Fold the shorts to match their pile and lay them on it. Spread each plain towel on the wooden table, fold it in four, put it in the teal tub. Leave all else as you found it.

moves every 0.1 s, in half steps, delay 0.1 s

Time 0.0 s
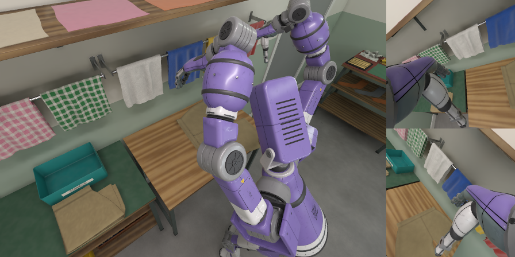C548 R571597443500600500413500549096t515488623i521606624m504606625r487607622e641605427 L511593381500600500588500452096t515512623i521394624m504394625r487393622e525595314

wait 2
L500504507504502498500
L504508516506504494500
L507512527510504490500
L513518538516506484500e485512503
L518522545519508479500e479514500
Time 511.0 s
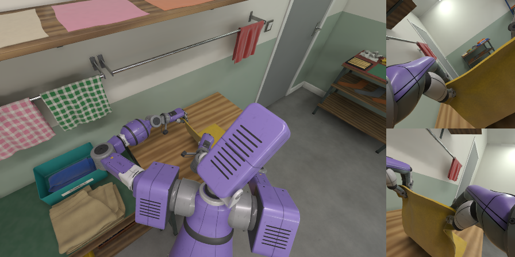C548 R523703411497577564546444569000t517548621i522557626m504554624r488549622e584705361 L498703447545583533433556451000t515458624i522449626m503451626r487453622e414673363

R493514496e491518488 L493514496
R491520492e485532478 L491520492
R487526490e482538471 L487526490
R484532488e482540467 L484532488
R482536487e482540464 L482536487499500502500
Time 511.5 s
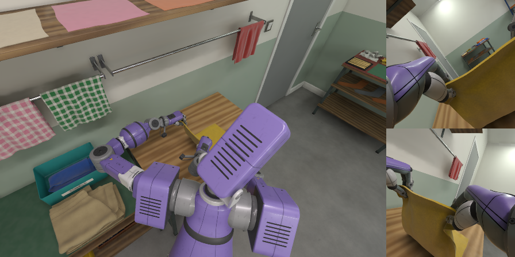C548 R521708409497577564546444569000t517548621i522557626m504554624r488549622e582711357 L496708445545583533433556451000t515458624i522449626m503451626r487453622e413674361

R482538487e481540461 L482538487
R483538486499500502500e481538461 L482536487
R483538486e480536458 L480538486
R482536487e480532458 L482536487
R484536488e481528461 L482536487
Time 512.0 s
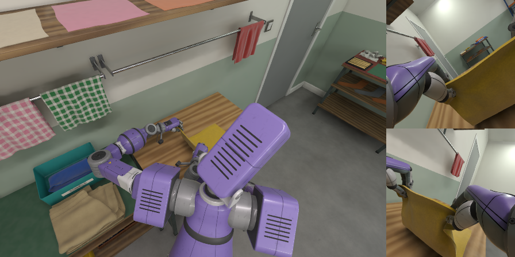C548 R516718406497577563546445569000t517548621i522557626m504554624r488549622e576722347 L491718442544583533433555451000t515458624i522449626m503451626r487453622e411677357

R484536488e486522469 L482538487499500502500
R482534487e489514480 L482536487
R482536487e490508485 L482536487
R482538487497500501500 L482536487
R482536487 L482536487499500502500e499524481
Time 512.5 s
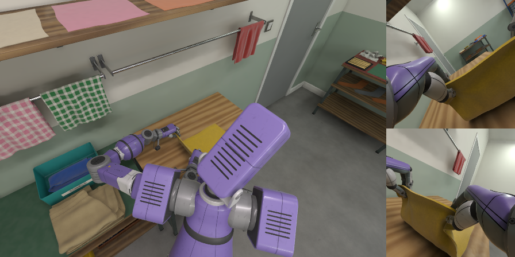C548 R511728402497577563546445569000t517548621i522557626m504554624r488549622e572727339 L486728438544584533433555450000t515458624i522449626m503451626r487453622e410681352

R480536486 L482538487e501528482
R482536487499498502500 L482538487499500502500e501526482
R482536487496498502500 L482536487498500503500e502520485
R482536487 L482534487e503520483
R482534487499500502500 L481536489e503522483
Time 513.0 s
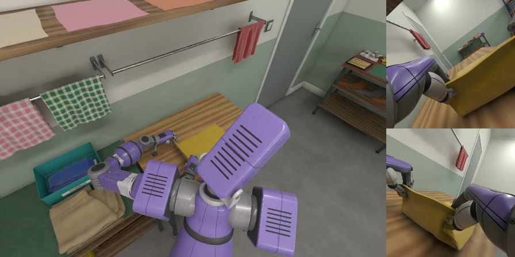C548 R506738399495579562546447571000t517548621i522557626m504554624r488549622e569729335 L481738435542585532432553450000t515458624i522449626m503451626r487453622e410687348

R482536487497500501500 L482538487496498502500e503522483
R480536486496500502500 L480536486e502518485
R480534486 L480534486499500502500e503514488
R484532488497500501500 L484532488499500502500
R485528489497500501500 L484528491498500503500
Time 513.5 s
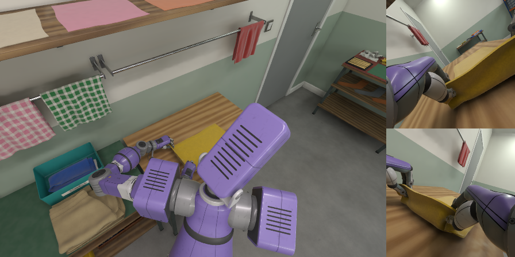C548 R501748395495580560547449572000t517548621i522557626m504554624r488549622e565731331 L476748431541586531431551449000t515458624i522449626m503451626r487453622e411693343

R489522491 L488522493e506518490
R491516495499500502500 L491516495
R495508497 L496510495
hold
hold
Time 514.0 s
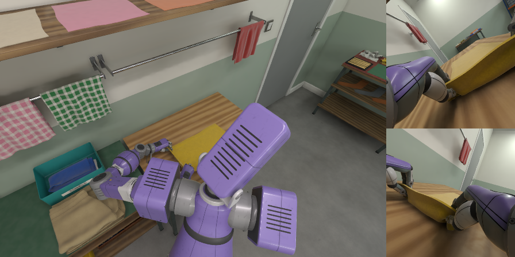C548 R498753393494580560548450572000t517548621i522557626m504554624r488549622e563731329 L473753429540587530431550448000t515458624i522449626m503451626r487453622e412696341

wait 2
R500500500
R498500499t502518490i498481492m500493497r500502500 L498500499t504472486i497520490m502509494r500498500
R497500498t499500499i499494497m500501499r500508500 L497498498t501492496i499504497m501498498r500492500
R497500498t498490503i499499499m500503501r500508500 L497498498t500501500i499499499m500496499r500493500
R497500498t498482503i499506499m500510501r500508499 L497500498t500509501i499493499m499491499r500490500
R497500498t498484504i498501499m500507502r500504500 Lt499507502i499498499m500496500r500496500
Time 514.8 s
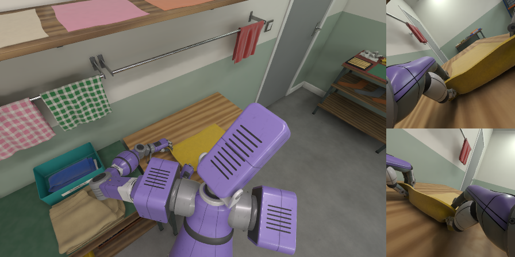C548 R498752393494580559548450572000t516544622i522559626m504555624r488556622e562731329 L473752429540587530431550448000t516458623i522444626m504446626r487446622e412696340

Rt499483502i498506499m501511501r500508500 L498500499t499511501i499493499m500492500r500493500
R497500498t500492501i499506499m501511501r500508501 L497500498t500510500i500491500m500491500r500491500
Rt500497500i499505499m501511501r500506500
Rm500508501 Lr500495500
Rt500502499i499498499 Lt500501500i500499500
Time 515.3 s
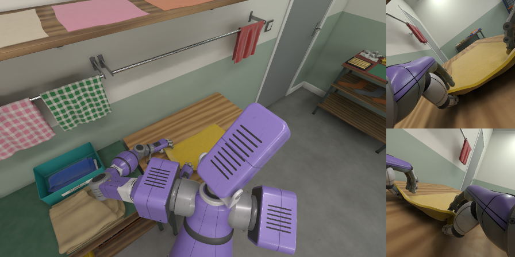C548 R497752393494580559548450572029t515526625i521571625m504569625r488566622e561731329 L472752428540587530431550448024t515472624i521434625m504434625r487434622e412696340

Ri499496499
Ri499495499m501503501
R500498500i499494499m501502501 L500498500
R496496495i499493499m501501501 L495496497
R491494492t500501500i500498500m500503501r500499500 L491494492t500501500i500499500m500499500r500499500
R484490488t501509498i500495499m500499500 L486490488
R480486486t500497500i500498500m500501501r500503500 L481488485t500502500i500498500m500498500r500498500e493498480
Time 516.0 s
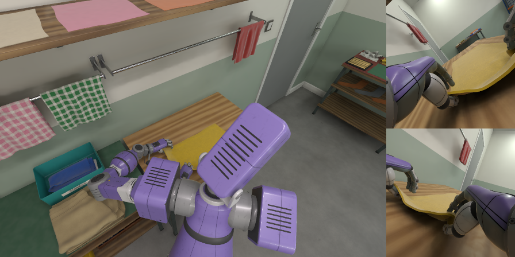C548 R496751392494580559548450572026t515528624i521570625m504568625r488566621e561731328 L471751427540587530431550448025t515473624i521433625m504433625r487433622e411695339

R480480484t500495501r500503500 L479482485
R479474485t500492501i499500500m500504501r500504500e478500490 L480476486t500502500i500498500m500498500r500498500
R482470487m500504501e476502481 L481470489t500502500r500498500e487480483
R485466489t500497500i499501500m500505500r500502500e478502478 L485468489t500503500i500497500m500497500r500497500e489486482
R491466495t500498500m500505500r500502500e484500488 L491466492i500498500m500498500e490480490
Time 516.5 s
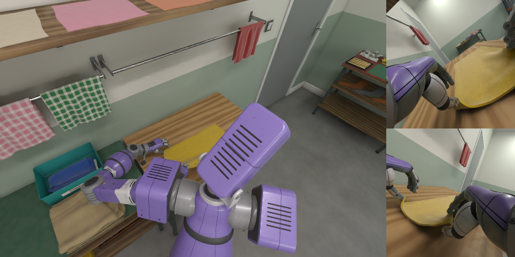C548 R490745388494580559548450572031t515524624i521571626m504569625r488570621e555731326 L465745424540587530431550448031t515476624i521430625m504430625r487430622e408691334

R497466498t500497500i500501500m500506500r500502500 L497464498t500503500i500498500m500498500r500498500
R498464499r500502500 L498464499i500498500m500498500
R498462499t500497500i500501499m501505500r500502500 L498464499t500502500i500498500m500498500r500498500e495488493
R498464499 L498466499e497492494
R500470500m501504500r500502500 L500470500t500502500i500499500m500499500r500498500e495486497
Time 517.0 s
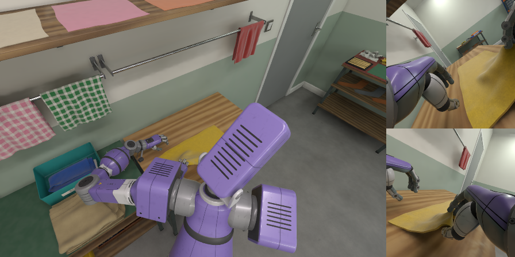C548 R489735387494580559548450572039t515520624i521575625m504575625r488574621e551730325 L464735423540587530431550448038t515479624i521427625m504427625r487426622e405685331

R500476500i499499500m501503501 L500476500i500499500m500499500e494484499
R500482500i499498500 L500482500e496488500
Rt500501500i499499500r500498500 Le498494499
Rt501506499i499496499m500499500r500496500
R500500500t501512498i499493499m500497499 L500500500
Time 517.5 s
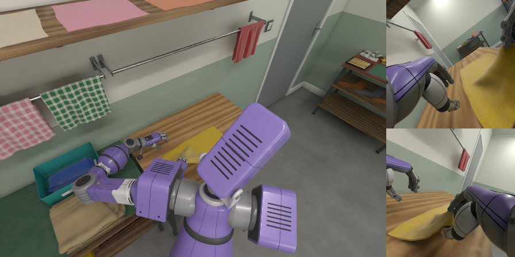C548 R489730387494580559548450572041t515520624i521576625m504576625r488574622e550730326 L464730423540587530431550448040t515481624i521426625m504426625r487425622e404682331

Rt501512498i499492499m500497499
Rt500507499m500498500r500498500
Rt500501501i500497500r500497500
Rt499498501m500500501r500497500
Rt500497501m500500501r500497500
Rr500497500
hold
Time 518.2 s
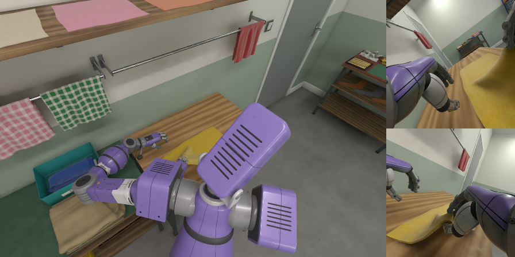C548 R489730387494580559548450572026t516530623i521571625m504570625r488567621e550729326 L464730423540587530431550448040t515481624i521426625m504426625r487425622e404682331

Rt500498500
hold
R499504497
R499510495497500501500
R501516491495498501500t500499500
R502522489492498502500
R501526487489498503500t500498500i500501500m500501500r500502500
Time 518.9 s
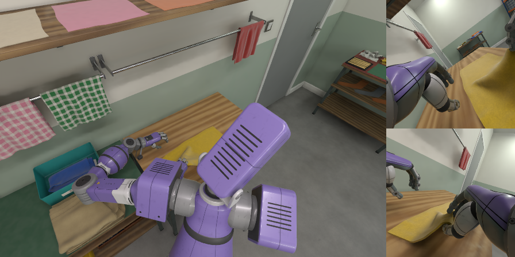C548 R489732386493581558548452574028t515527624i521570625m504570625r488566621e551730325 L464730423540587530431550448040t515481624i521426625m504426625r487425622e404682331

R499528486489498503500t500495501i500503501m500503501r500506500
R499528486489498503500t500493501i500504501m500504501r500509500
R500530484489498503500t500495500i499502500m500502500r500506500
R502528485490498501500t500496500i499502499m501503500r500504500e507506492
R502530485488498500500t500499500i499501499m501501500r500501500e508506493
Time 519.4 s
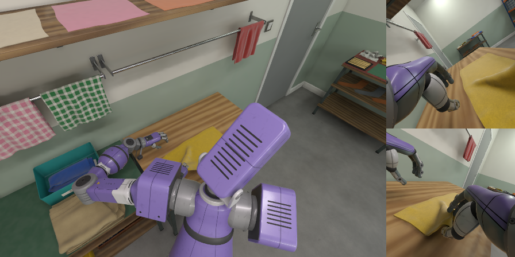C548 R489740382490587549547461579038t515521624i521574626m503574625r488574622e552732321 L464730423540587530431550448040t515481624i521426625m504426625r487425622e404682331

R504532486487498502500t500498500i500503500m501504500r500502500
R505532484486498501500t500498500r500502500
R505530484487496499500t500497500i499503500m501504500r500502500
R505528484487496499500t500497500i499502500m500503500r500503500
R500520484486498504500t500493500i499507499m500508499r500507500
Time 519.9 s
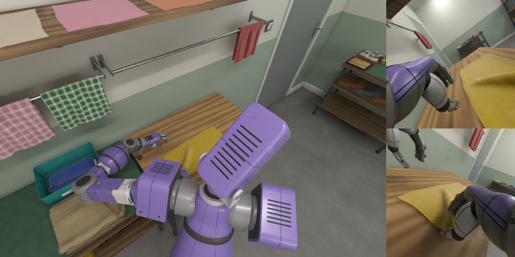C548 R490748377489592538545471584045t515518624i521578625m504578625r487577622e554733318 L464730423540587530431550448040t515481624i521426625m504426625r487425622e404682331

R496510484485498505500t500497500i499503500m500505500r500503500
R496506484486500504500t500493500i499507499m501509499r500506500
R495504488491500504500t500492500i499509500m501510500r500507500
R497502494494500503500i499508500m501510500r500507500
Rm501506500
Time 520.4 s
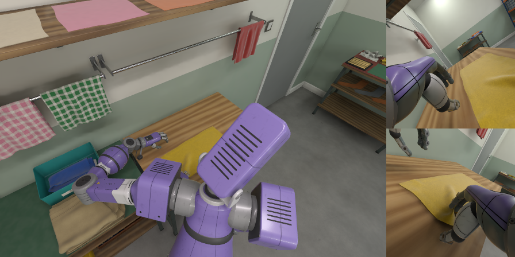C548 R489752373485595527545482587065t515509624i521589625m504589625r487585622e553734315 L464730423540587530431550448040t515481624i521426625m504426625r487425622e404682331

Rm501502500
Ri499498500m501500500
Ri499497500m501499500
Ri499496500m501498500
Ri499496500m501498500
Ri499496500m501498500
Ri499496500m501498500
hold
Rm501499500
Ri499498501
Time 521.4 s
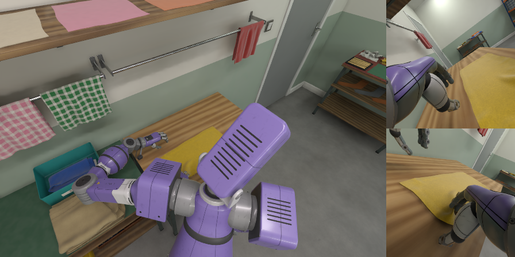C548 R489752372484595526545484588068t515505624i521588625m504588625r487589622e553734314 L464730423540587530431550448040t515481624i521426625m504426625r487425622e404682331

hold
R499500495
R499500490t500499500i499500500m502502500r500501500
R497498485
R497498482499500502500i499501500m501503500r500502500e502502497
R497498482t500499500
R497496485i498500500
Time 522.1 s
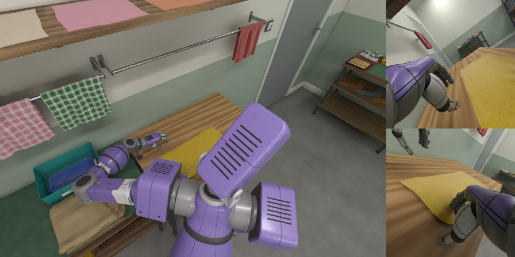C548 R488752369484595525545484588070t515504624i521590626m504590625r487590622e553734313 L464730423540587530431550448040t515481624i521426625m504426625r487425622e404682331

R499490486
R498482487
R498480492
R499482495
R499484495
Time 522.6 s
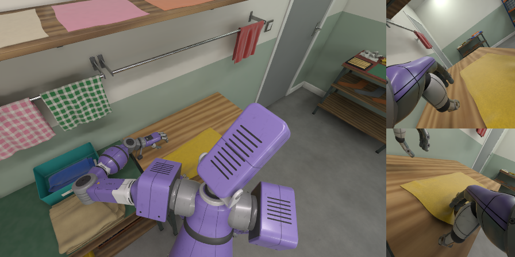C548 R488748366484595525545484588072t515504624i521591626m504591625r487591622e552734312 L464730423540587530431550448040t515481624i521426625m504426625r487425622e404682331

R499488495m502501501
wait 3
Rm501501500
hold
Ri498498499 L501500498
L506504494
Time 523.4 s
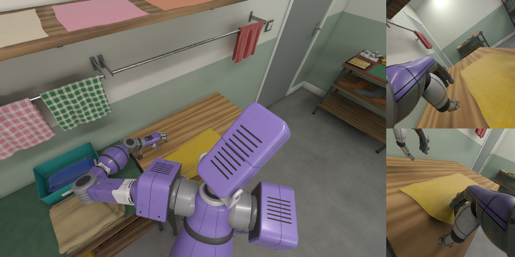C548 R488746365484595525545485588072t515504624i521591626m504591626r487591622e551734312 L464730423540587530431550448040t515481624i521426625m504426625r487425622e404682331

L511508488
Rm501501500 L517510482499500502500
L522512478
L527516474498500503500
L529516470
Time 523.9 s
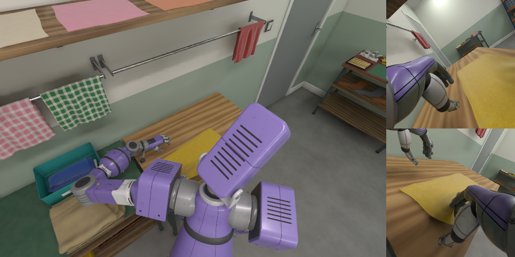C548 R488746365484595525545485588072t515504624i521590625m504590625r487591622e551734312 L468733418539587530430549448040t515481624i521426625m504426625r487425622e404682329

Ri499499500m502501499 L530516469496500502500
Ri499499501 L529516470e496484502
L530518471498502503500
L529518470498502503500
Rm501500500 L526520471
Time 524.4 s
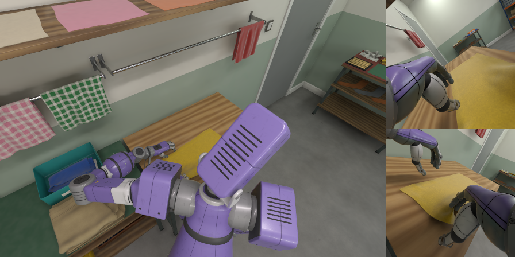C548 R488746365484595525545485588072t515504624i521591626m504591625r487591622e551734312 L477737410536589527428546447040t515481624i521426625m504426625r487425622e403679329

L526520471499500502500
L529522470499500502500
L530524469
L526526471
L521528475
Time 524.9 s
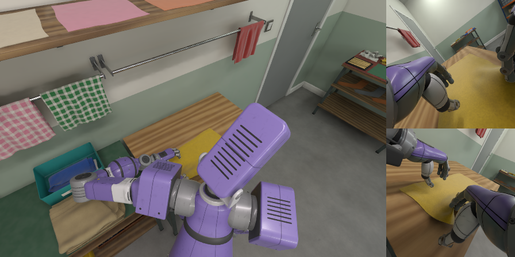C548 R488746365484595525545485588072t515504624i521590626m504591625r487591622e551734312 L484743402535590526428544446040t515481624i521426625m504426625r487425622e403677331

L513530485
Rm501500501 L506530494
L501526498
L500518500
Ri498499499m501500500
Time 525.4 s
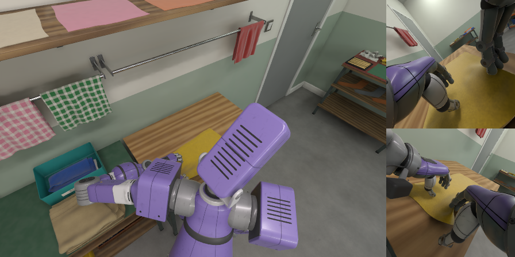C548 R488746365484595525545485588072t515504624i521590626m504590626r487591622e551734312 L486751399536590526428544447040t515481624i521426625m504426625r487425622e404684329

L500502500
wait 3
L500502500
Ri498500500 L500504500
hold
Rm502501500 L502502501
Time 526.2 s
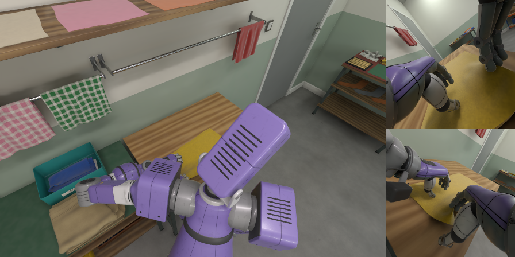C548 R488746365484595525545485588071t515504624i521590625m504590625r487591622e551734312 L486752399536590526428544447040t515481624i521426625m504426625r487425622e405685329

L501502503
L501502503
hold
L500502500
Ri499500501
